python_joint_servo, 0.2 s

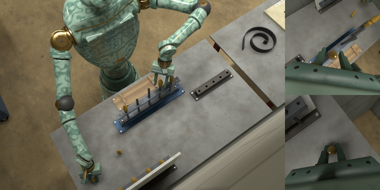R joints 55 32 -34 38 53 -62 36, 643 -491 10, 45 -19 -87, -38 -92 1, 23. L joints 99 42 -92 120 99 -75 53, 456 74 249, 32 -37 -87, -77 -64 0, 42. Torso joints 388. Base. Camera 868 -253 1394, -33 17 -93, 55 83 -4
right.servo_j([0.952, 0.563, -0.600, 0.666, 0.933, -1.085, 0.625])
right.gripper.move(0.023)
left.servo_j([1.724, 0.727, -1.602, 2.090, 1.729, -1.310, 0.919])
left.gripper.move(0.042)
torso.move(0.388)
base.move(0.000, 0.000, 0.000)

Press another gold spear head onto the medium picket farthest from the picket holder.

right.servo_j([0.952, 0.560, -0.601, 0.666, 0.931, -1.085, 0.628])
right.gripper.move(0.013)
left.servo_j([1.723, 0.727, -1.602, 2.089, 1.728, -1.310, 0.918])
